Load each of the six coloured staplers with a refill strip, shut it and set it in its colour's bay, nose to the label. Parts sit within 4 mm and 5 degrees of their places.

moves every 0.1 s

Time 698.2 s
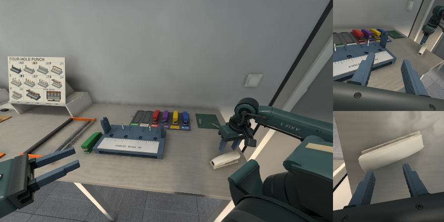C534 R572607332500600500401500484050e626553281 L441569298570518569570499429048e379563187

B507509462
B504505478
hold
hold
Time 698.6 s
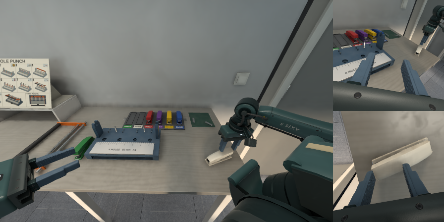C534 R572607332500600500401500484050e626553279 L441569298570518569570499429048e378563190

hold
hold
hold
R500500500500513500500
R500500500500527500500
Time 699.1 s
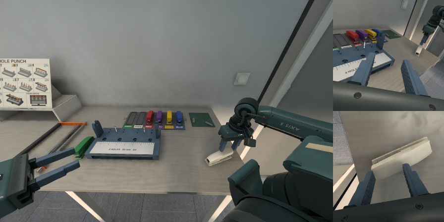C534 R572607332500600500400500491050e626553279 L441569298570518569570499429048e378563190

R500500500500536500500e500502500
R500500500500539500500
R500500500500542500500
R499500500500542500500e500503500
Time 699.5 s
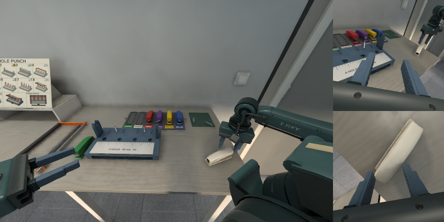C534 R572607332500600500411500546050e626553279 L441569298570518569570499429048e378563189

R499500500500542500500
R500500500500541500500
R500500500500538500500
R500500501500532500500e500503500
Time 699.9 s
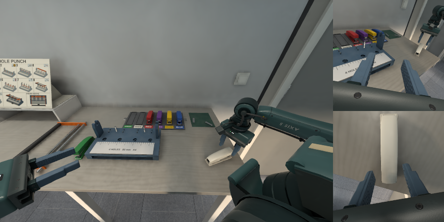C534 R572607332500600500452500588050e626554280 L441569298570518569570500429048e378563189

R500500500500519500500
R500500500
R500500500500501500500
hold
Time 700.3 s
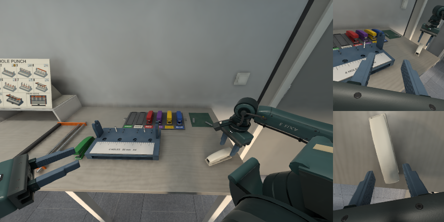C534 R572607332500600500468500595050e626555280 L441569298570518569570499429048e378563189

R500500500
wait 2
R499509500500499500500
R497519499
R498523500500499500500
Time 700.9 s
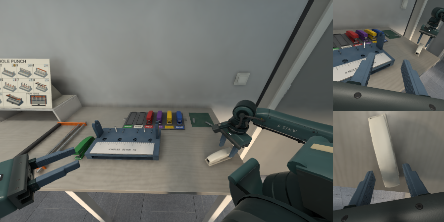C534 R571611332500600500467500594050e626554280 L441569298570518569570499429048e378563190

R499521500
R500513500
R500504500501500500500
hold
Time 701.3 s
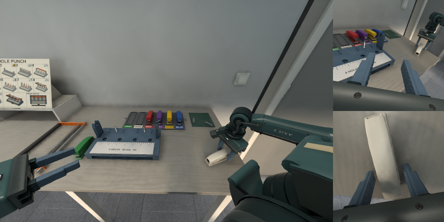C534 R571617331500600500467500594050e626553281 L441569298570518569570499429048e378563189

hold
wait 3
R499500501
hold
hold
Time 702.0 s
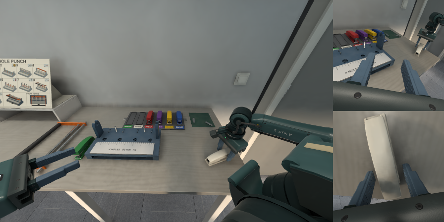C534 R571617332500600500467500594050e626553281 L441569298570518569570499429048e378563189

hold
R500500500500500500468
hold
hold
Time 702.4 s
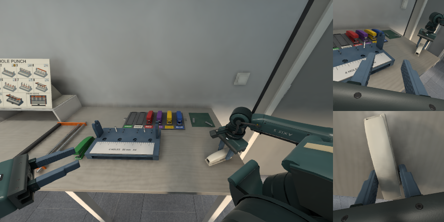C534 R571617332500600500467500594032e626553281 L441569298570518569570499429048e378563189

hold
hold
hold
R497492500500496500500
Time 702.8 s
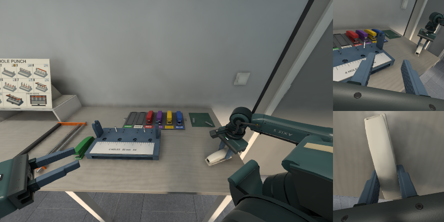C534 R571616332500600500466500594030e626553281 L441569298570518569570499429048e378563190

R492477500500491500500
R482467500500480500500e496499514
R469468500500465500500e492492528
R461473501500455500500e486486539
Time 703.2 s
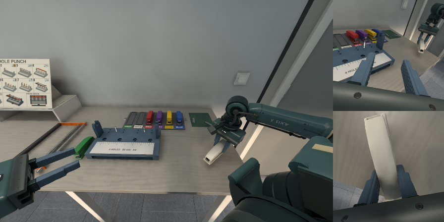C534 R561604332500600501433500574030e624551287 L441569298570518569570500429048e378563190

R458475500499452500500
R457475500500452500500
R457476500500452500500
R458476500499452500500
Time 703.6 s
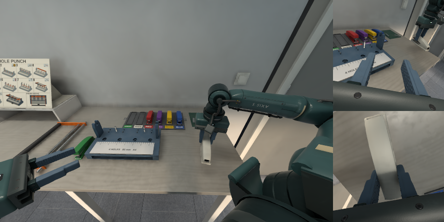C534 R543594332501600500401501513030e615543305 L441569298570518569570499429048e378563190

R458476500499452500500
R458476500500452501500e467474532
R458476500500452501500e467473528
R457477500500452500500e463475527
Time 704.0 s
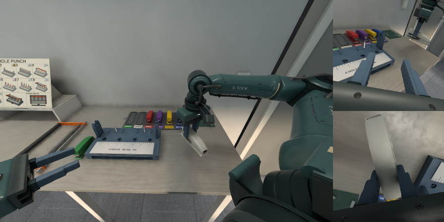C534 R525583332500600500417500445030e601532320 L441569298570518569570500429048e378563190

R456480500500452500500e460479525
R456483500499452500500e459482522 L505501505
R456484500499452500500e458484519 L514502513
R455487500500452500500e456487517 L523503522
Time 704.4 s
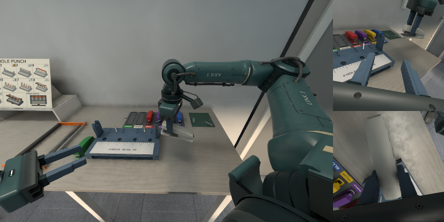C534 R506576332501600500473500404030e583524330 L445570302570517569570499429048e377565193

R453490501500452501500e456490514 L528504527
R453492500499452501500 L531504530
R452493500500452500500 L531505531
R455494500500455500500 L529504528
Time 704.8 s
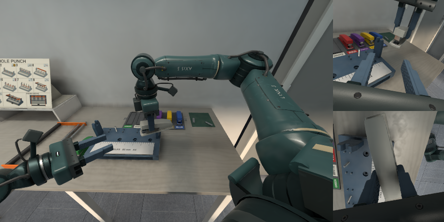C534 R486573332501600500542500409030e563521335 L458571315570517569570499429048e377566212

R460494500500459501500 L526504525
R472495500500471501500 L518502517501500501500
R487498500500486501500 L508501508
R497499500 L501500502500500500500
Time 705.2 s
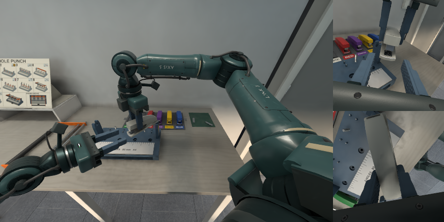C534 R476572332500600499570500429030e551522336 L464572321570517569570500429048e379564224

L500500500
hold
hold
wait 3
L499500500
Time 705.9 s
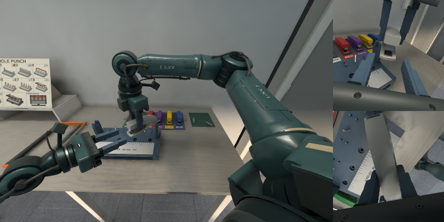C534 R476572332500600500570500429030e551522336 L464572321570517569570500429048e379564224

hold
L499500500
hold
hold
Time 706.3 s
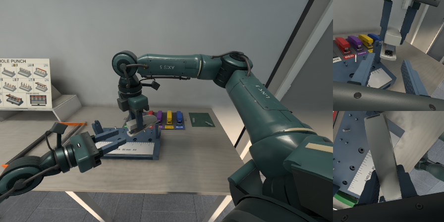C534 R476572332500600500570500429030e551522336 L464572321570517569570500429048e379564224

L508502507499500501500
L516505515499500502500
L520506519
L520506519
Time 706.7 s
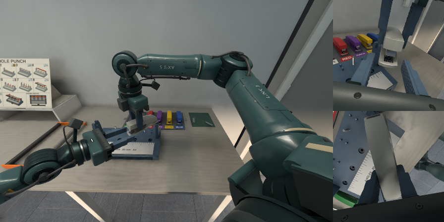C534 R476572332500600500570500429030e551522336 L470574327570519569570501428048e382566231

L519505518
L517505517e514511520
L510503510e508505512
Le503501504
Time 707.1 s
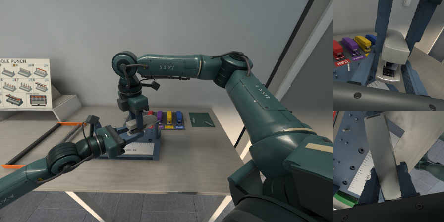C534 R476572332500600500570500429030e551522336 L476576333570519569570501429048e387570239

L500500500
hold
R500500500500500499506 L500500500500500500472
hold
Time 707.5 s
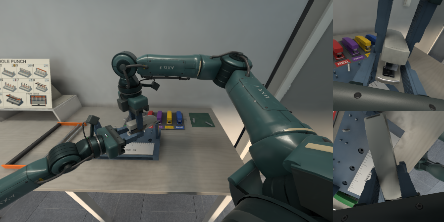C534 R476572332500600499570499429030e551522336 L476576333570519569570501429040e387571240

R500499500
hold
hold
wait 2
R501495501
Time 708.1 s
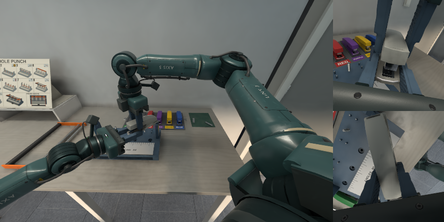C534 R476572332500600499570499429030e551522336 L476576333570519569570501429034e387571240

R502491502
R504486504
R507482506501500500500
R510478509
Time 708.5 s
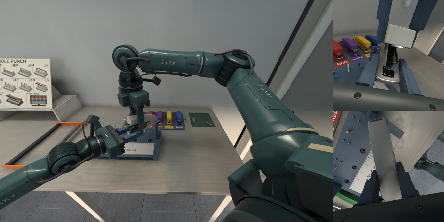C534 R477567334499600499570500429030e552520336 L476576333570518569570500429034e387571240

R513478512
R515479515
R517482517e512492496
R520486519
